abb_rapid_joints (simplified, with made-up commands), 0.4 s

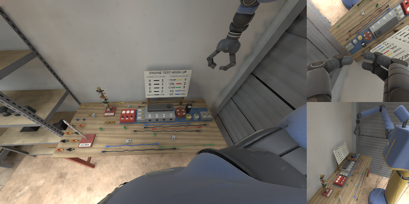R joints -7 125 1 113 -68 28 89, 572 -631 624, 0 0 -100, 84 54 0, 22, tips 0 -23 158, 15 21 161, -15 21 160. Torso joints 903. Base. Camera 130 -36 987, 62 -21 -75, -33 -94 0
MoveAbsJ [-7.3,125.2,0.8,112.7,-68.0,28.4,88.6], v10, fine, tool0;
g_MoveTo 22.1;
Set_thumb [0.0,-23.2,158.4];
Set_index [15.2,21.4,160.5];
Set_middle [-15.2,21.4,160.5];
Set_torso [902.6];
Set_base [0.0,0.0,0.0];

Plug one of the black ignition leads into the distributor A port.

MoveAbsJ [-5.8,124.8,-0.1,113.2,-68.4,28.2,88.2], v150, fine, tool0;
g_MoveTo 22.0;
Set_thumb [0.0,-23.4,158.0];
Set_index [15.2,21.4,160.6];
Set_middle [-15.2,21.4,160.6];
Set_base [51.8,17.3,0.0];
